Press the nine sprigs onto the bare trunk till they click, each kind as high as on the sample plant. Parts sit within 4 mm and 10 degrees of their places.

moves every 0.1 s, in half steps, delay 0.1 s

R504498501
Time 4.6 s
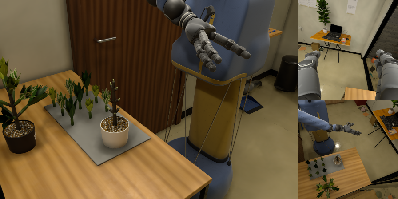C531 R563582454562534429428488431152t500408677i515590678m485590678e469491596

B500502499
B499509496
B499518491
B499527487
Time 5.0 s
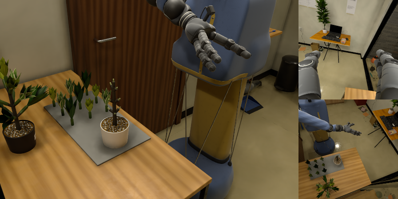C531 R563582452561534428427488432152t500408677i515590678m485590678e472491594

B498535484
B498542480
B498549476
B498555474
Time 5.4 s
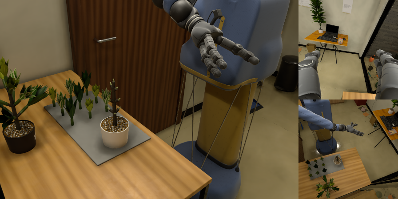C531 R566582441556534425423488437152t500408677i515590678m485590678e483491589

B498560472
B498564470
B497567468
B497568467
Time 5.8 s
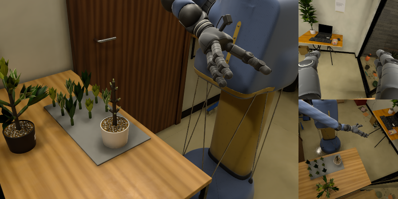C531 R568582424549534420418488444152t500408677i515590678m485590678e499491579

B498568468
B498568468
B498566469
B498562470
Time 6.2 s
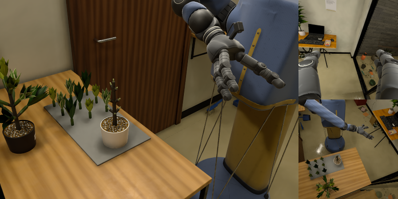C531 R568582407541534415413488453152t500408677i515590678m485590678e515491568

B498558472
B497553475
B498547478
B498539482
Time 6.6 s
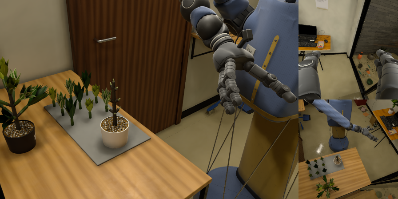C531 R568582392534534412409488460152t500408677i515590678m485590678e527491558

B498531485
B499523489
B500515493
hold
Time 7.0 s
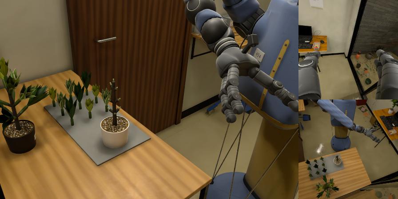C531 R567583386531534411408488463152t500408677i515590678m485590678e533491553

hold
hold
hold
R505500497
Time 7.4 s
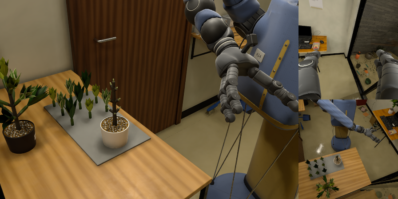C531 R567582386531534411408488463152t500408677i515590678m485590678e533491552

hold
hold
hold
hold
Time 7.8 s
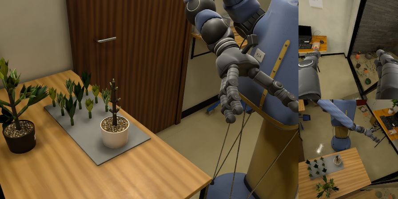C531 R567582386531534411408488463152t500408677i515590678m485590678e533491552

R496504515499502496500t500508500i500492500m500492500
R484512534498506489500t500512500i500488500m500488500
R471520552497510481500t500511500i500489500m500489500e450534549
R463526565496512475500t500509499i500490499m500490499e440544559
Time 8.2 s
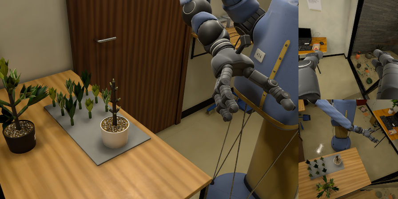C531 R562586395529529409405497469134t500421677i515577679m485577679e526495559

R458532572495514471500t500506499i500489499m500489499e430554568
R458534574495514469500t500506500i500489500m500489500e430562572
R460536575497514469500t500506500i500488500m500488500e433566574
R460536575497514469500t500507500i500488500m500488500e439568577
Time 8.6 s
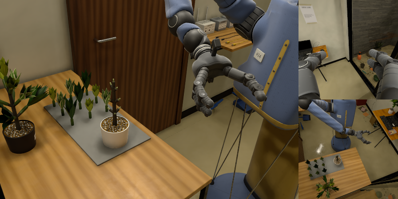C531 R553593410525521405404516478115t500428677i515565678m485565678e512507575

R460534575497512469500t500508500i500488500m500488500e445570578
R460534575497512469500t500508500i500488500m500488500e451572581
R460534573497514469500t500509500i500488500m500488500e455574582
R458536572497514469500t500509500i500488500m500488500e460574583
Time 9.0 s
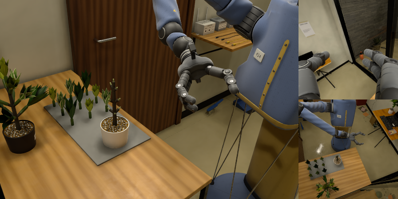C531 R542601429518512402410542489087t500439677i515548678m485548678e502522592

R458534572497512469500t500510500i500490500m500490500e468572586
R460534575497512469500t500510500i500495500m500495500e476570587
R460534575497512469500t500510500i500496500m500496500e482566588
R462534575499512469500t500512500e490562590
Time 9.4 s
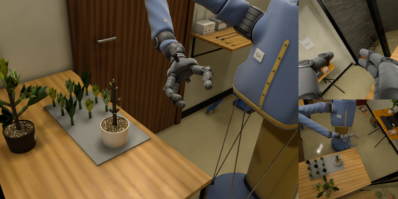C531 R533608444511507401420560495069t500450677i515541678m485541678e496536611

R460532573499514467500t500503500i500496500m500496500e495558592
R460532573499514467500t500512498i500489498m500489498e504556592
R460534575499512469500t500503500i500498500m500498500e510550593
R462532575499512469500t500502500i500503500m500503500e515546594
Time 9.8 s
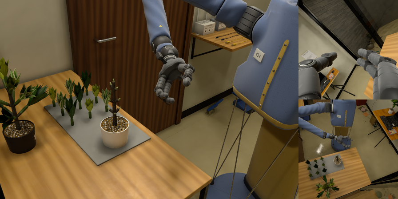C531 R523616461503504400437578502051t500461676i515534677m485534677e497548631

R462530575501512468500e523542595
R462532575501512468500e528536592
R462530575501512468500e534534592
R462530575501512468500e541542600
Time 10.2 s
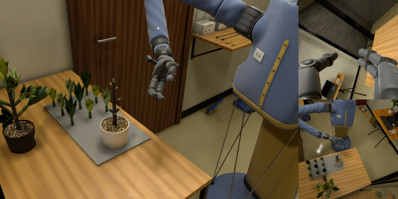C531 R514624478494505400459591507058t500459676i515539678m485539678e503556651

R464530575503512468500e550546607
R462530575503512468500e556548606
R462528575503512470500e562546605
R461528577505512470500e569544598
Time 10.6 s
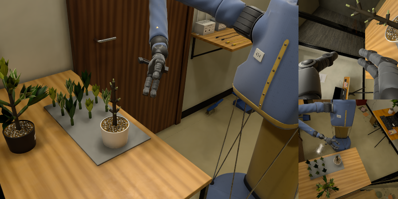C531 R503632498486509401486598511058t500459676i515539678m485539678e514566673

R463526577505514468500e574540593
R462526575505514468500e578544593
R462524573505512468500e585566590
R462524573505512470500e589574589
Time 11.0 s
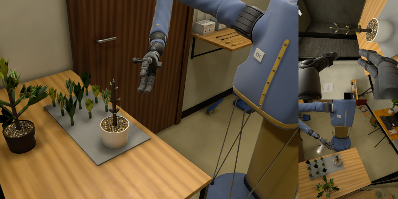C531 R494638515479516404512598514058t500459676i515539678m485539678e531578693

R462524575507514471500e589570579
R459522577507514469500e585564566
R459522577507514469500e576552555
R457522576509516471500e566536543
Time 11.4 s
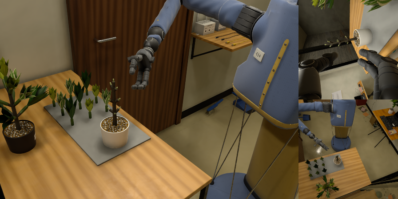C531 R486643530474525407533593516058t500459676i515539678m485539678e549591707

R455518576509516471500e557522533
R456518574509516471500
R456518574509516471500
R454518574509516471500
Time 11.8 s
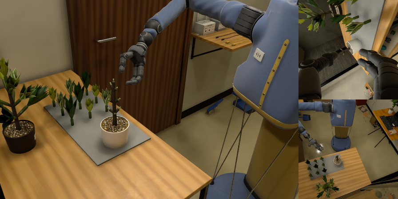C531 R476649548470536412555582515058t500459676i515539678m485539678e560595713

R452516575511518471500
R452516573511520471500
R452514569509520471500
R451514567508520473500
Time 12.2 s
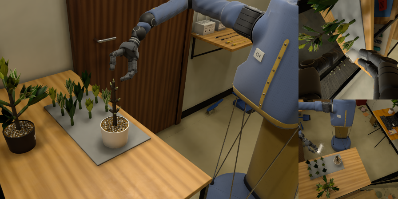C531 R464653565468549419574566510058t500459676i515539678m485539678e564596715

R449514565510520473500
R447514563511520471500
R448512557511520471500
R449514551508522473500
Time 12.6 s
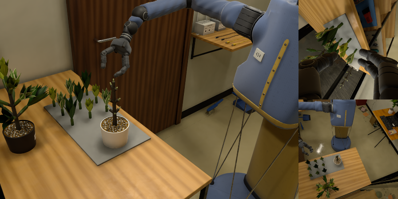C531 R452657579468561427588548502058t500459676i515539678m485539678e562595714

R451512543508522473500
R454512535509522471500
R453510525509524471500
R457510515506524473500
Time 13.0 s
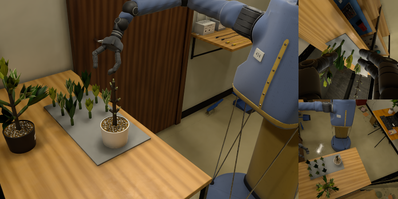C531 R441661588471571436595528488058t500459676i515539678m485539678e553591710

R461510504504522472500e447470465
R464510494504522472500e442470460
R470504483504520476500
R481506477503516480500
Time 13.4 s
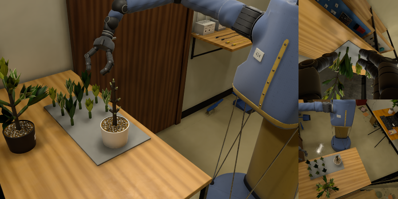C531 R433664588477578442596508473058t500459676i515539678m485539678e542585702

R488502476502510486500
R493500481502508490500
R498498489
hold
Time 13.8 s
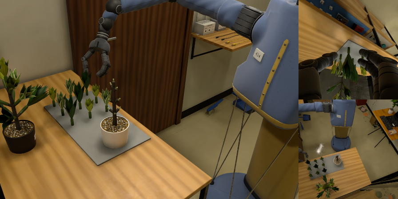C531 R431665584480580444594500467058t500459676i515539678m485539678e536583698

R502496498500500500500
hold
R503496496
R498498486
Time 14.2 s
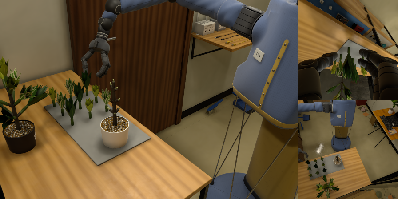C531 R431665583480580444594500467058t500459676i515539678m485539678e536583697

R494500475
R491502466
R492504462
R492504462
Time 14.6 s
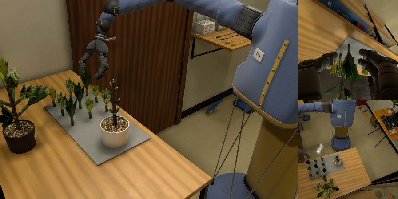C531 R428666577480580444594500467058t500459676i515539678m485539678e531582693

R492502462t500503500i500497500m500497500
R492502462t500505500i500496500m500496500e472490471
R492504464i500496500m500496500
R491500468t500505500i500496500m500496500
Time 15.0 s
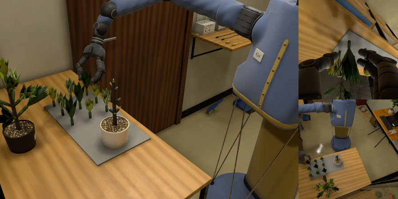C531 R426668568480580444594500467050t500463676i515536678m485536678e525580688

R494500475t500505500i500496500m500496500
R498498486i500496500m500496500
Rt500501500i500499500m500499500
Rt500509498i500494499m500494499
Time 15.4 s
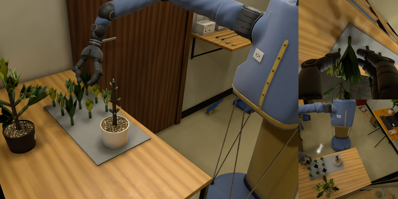C531 R425668566480580444594500467042t500468676i515532678m485532678e523580686

Rt500505500i500496500m500496500
hold
Rt500499501i500497501m500497501
Rt500498501i500496501m500496501
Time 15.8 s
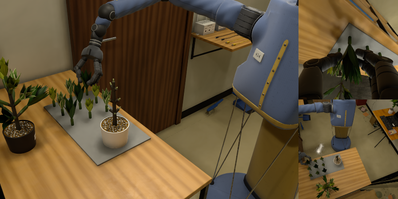C531 R425668566480580444594500467034t500472676i515528678m485528678e523580686

Ri500496500m500495500
Rt500499500i500495500m500494500
Ri500494500m500494500
Rt500502500i500499500m500499500
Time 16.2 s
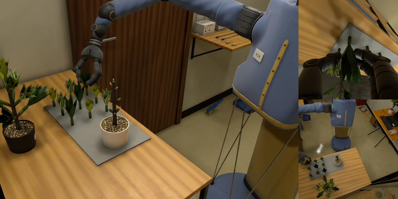C531 R425668566480580444594500467032t500469677i515524678m485523679e523580686

Rt500512497i500495498m500495498
Rt500521493i500488495m500489495
Rt500525490i500482493m500482493
Ri500482493
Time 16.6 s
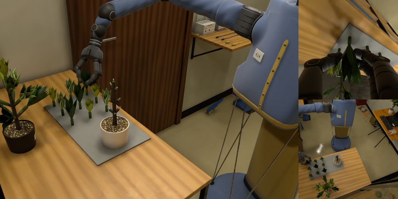C531 R425668566480580444594500467026t500474676i515523678m485522677e523580686

Rt500522491i500481493m500482493
Rm500483494
R502496498
hold
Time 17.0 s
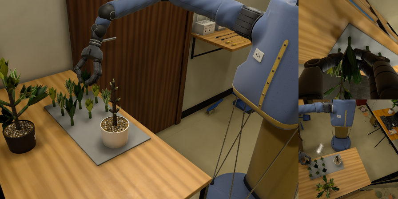C531 R425668566480580444594500467024t500475675i515522677m485520677e523580686

hold
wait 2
R505494497
R505492497
hold
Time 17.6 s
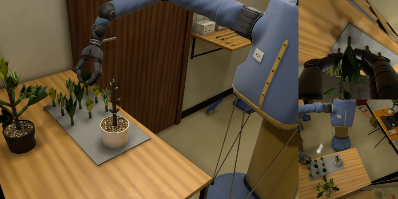C531 R425668566480580444594500467025t500474675i515523677m485521678e523580686

hold
R502488498
R502480498
R502472498
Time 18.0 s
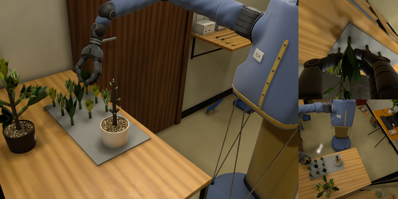C531 R425666566480580444594500467026t500474675i515523677m485521678e523579686

R503464496
R506450491502500498500
R511438480505502497500
R517426458511504496500e475456466
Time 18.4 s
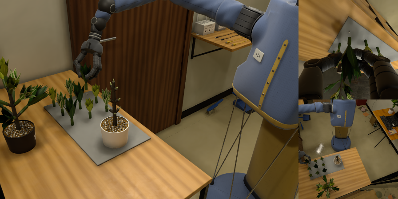C531 R426656564480581445594500466026t500474675i515523677m485521678e523576685

R522420439517504495500e460438443
R527424421521506493500
R528432413524506492500
R529438407526506492500
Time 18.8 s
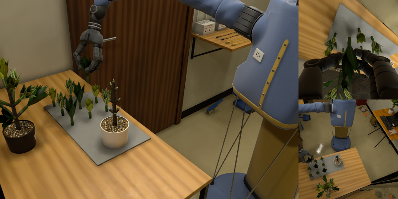C531 R431641548482589458592500462026t500474675i515523677m485521678e513562670

R527446405526506492500e444422380
R526454401526504492500e448422368
R524460399525504494500e452430357
R522470398525504496500e459442354
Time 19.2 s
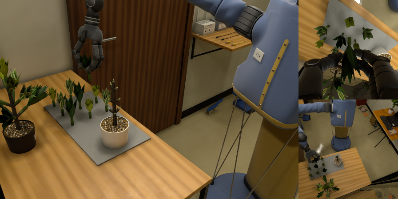C531 R436631528486596476591503459026t500474675i515523677m485521678e502545642

R518474398525502498500e467448351
R516480397523500498500e474456348
R518488398522500500500e480466347
R519494396522500501500e486476346
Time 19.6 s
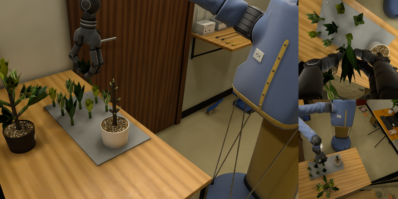C531 R439627506488599493591508459026t500474675i515523677m485521678e497534609

R521498394522498503500e495480343
R529504395521496505500e505484345
R535508396521494507500e512488348
R542508403519494509500e529474355
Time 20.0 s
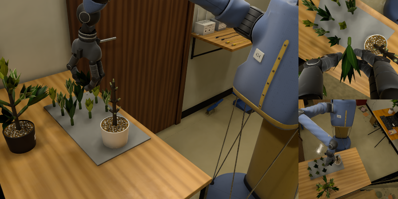C531 R444629483485598509591517463026t500474675i515523677m485521678e498529575

R549510411518494511500e540468365
R560510418518494513500e549468370
R569512424518492515500e556470375
R574514429518492517500e566470379
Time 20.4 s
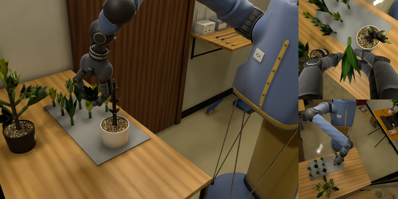C531 R456631465475594522591531471026t500474675i515523677m485521678e510521546

R579514436518492517500e570474381
R576514445516494515500e572478394
R567514458512496514500t500521493i500480493m500482493e576476405
R553512474510496512500e569478424
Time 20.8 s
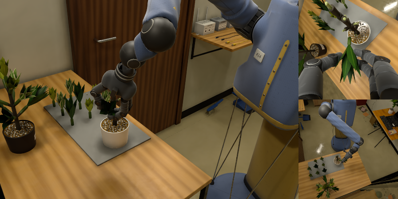C531 R473635452462587532587546481026t500474676i515523677m485521678e526514523

R536508488507496507500e549486447
R521506495503498505500e527496470
hold
hold
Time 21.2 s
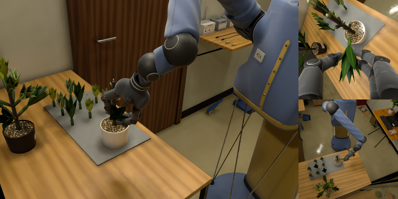C531 R477637451458585534586549483026t500473676i515523677m485521677e534511516

hold
hold
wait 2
R504498501
hold
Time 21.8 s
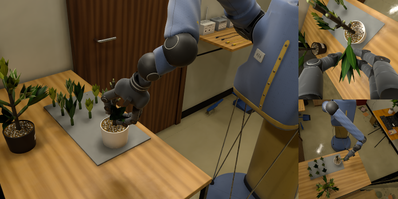C531 R476637451459585533586549483026t500473676i515523677m485521677e534511516

hold
hold
R504500501502500500500
R502500502504500501500
R499502504506500501500
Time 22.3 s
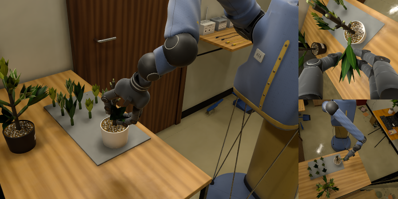C531 R477637452459584534586549483026t500473676i515523677m485521677e534511515

R499502506506500501500
R499502506506502501500
R499502506506502501500
R501502504
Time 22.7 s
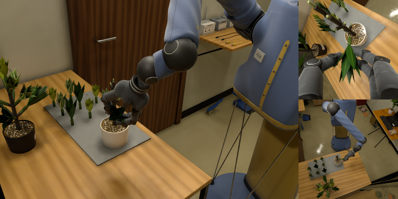C531 R476638453459583538585550485026t500473676i515523677m485521677e535513512

R501502506504500501500
R501502506
R501500504
R501500504
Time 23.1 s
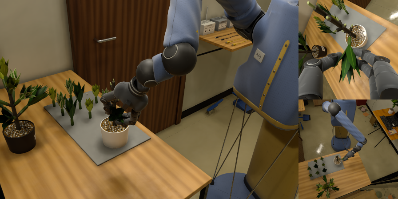C531 R475639454458582540585550486026t500473676i515523677m485521677e535514512

R503500505
R503502507
R501502506
R501502506
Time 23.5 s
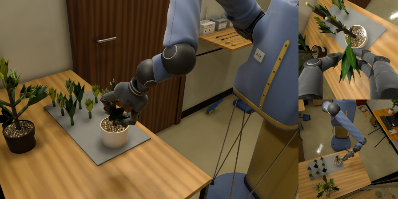C531 R475640455458582540585550486026t500473676i515523677m485521677e535514512

R501502506
R501502506
R501502504
R502502502
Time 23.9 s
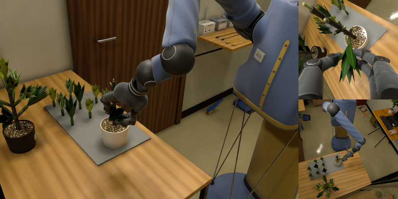C531 R475640456458582540585550486026t500473676i515522677m485521677e534514513

R502504502
R501504504
R502496500
hold
